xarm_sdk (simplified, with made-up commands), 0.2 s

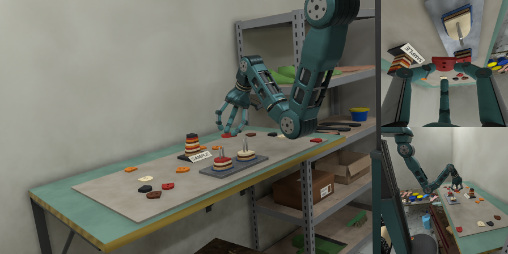R 490 8 133, 17 47 -87, -68 70 24, 38, tips 0 -29 153, 27 15 152, -19 11 150. Base. Camera -428 905 409, 77 -61 -20, -64 -76 -11
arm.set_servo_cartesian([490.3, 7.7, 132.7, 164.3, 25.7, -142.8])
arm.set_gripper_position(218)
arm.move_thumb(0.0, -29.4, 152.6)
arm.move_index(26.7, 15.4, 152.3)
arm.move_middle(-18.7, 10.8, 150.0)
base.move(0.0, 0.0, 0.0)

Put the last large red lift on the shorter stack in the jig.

arm.set_servo_cartesian([457.9, -15.3, 135.6, 164.3, 25.7, -127.8])
arm.set_gripper_position(135)
arm.move_thumb(0.0, -23.5, 150.1)
arm.move_index(18.2, 10.3, 149.9)
arm.move_middle(-18.6, 10.8, 149.5)
